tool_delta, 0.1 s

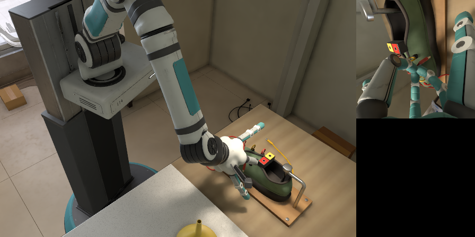R 196 718 582, 59 69 42, -78 34 53, 0, tips 0 -8 135, 101 -33 138, 7 3 137, -5 5 135, -106 -34 136. Base. Camera 825, 0 69 73, 100 0 0

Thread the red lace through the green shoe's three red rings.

R491496491494506484500t500505496i500500500m493497496r504497497l500500500 B500500500
